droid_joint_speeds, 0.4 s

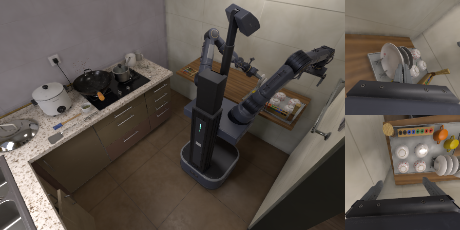R joints 2 11 -14 83 -15 72 -12, 463 -386 1016, 17 0 -98, 2 100 1, 110. L joints 7 42 32 114 125 7 42, 487 -73 889, 39 -76 -52, -50 -65 57, 3. Torso joints 421. Base. Camera -914 -439 1782, 49 50 -72, 69 -73 -3

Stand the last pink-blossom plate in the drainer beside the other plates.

[0.00, 0.00, 0.00, 0.00, 0.00, 0.00, 0.00, 0.00, -0.15, 0.10, -0.27, 0.01, 0.08, 0.22, -0.11, 1.00, 0.000, 0.000, 0.000, 0.000]
